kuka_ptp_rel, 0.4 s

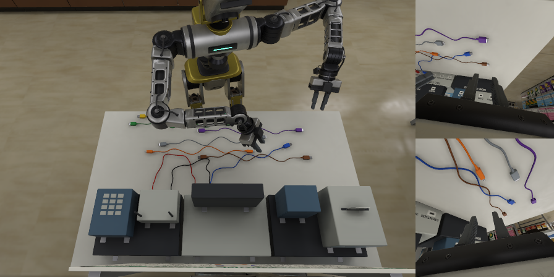R joints 79 17 -87 99 62 -62 32, 461 90 922, 32 46 -83, -82 58 0, 34. L joints 89 109 -89 133 87 -53 5, 358 367 978, 56 -20 -81, 35 94 0, 28. Torso joints 393. Base. Camera 837 -204 1864, -43 8 -90, 20 98 -1

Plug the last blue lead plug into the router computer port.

R: PTP_REL {A1 -3.23, A2 -16.54, A3 0.19, A4 -21.15, A5 11.53, A6 5.70, A7 -28.59}
R: GRIP(36.9)
L: PTP_REL {A1 0.00, A2 -0.05, A3 0.01, A4 0.02, A5 -0.05, A6 -0.03, A7 0.08}
